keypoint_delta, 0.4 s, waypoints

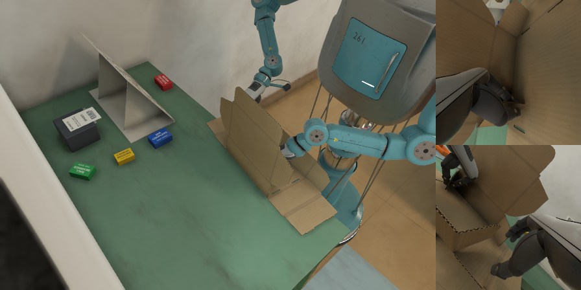R 111 794 862, -26 92 -29, -64 -40 -66, 62, tips 15 8 125, 20 86 125, 5 84 125. L 177 824 602, -9 93 -35, 98 2 -20, 0, tips 17 -30 123, 20 -41 122, 4 -43 123. Base. Camera 849, 1 74 67, 100 -2 0

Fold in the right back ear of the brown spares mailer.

R532513538467492461485456459t501500500i501500500m499501501 L500504498501501501501501501t508474490i498517489m502505497 B500499500
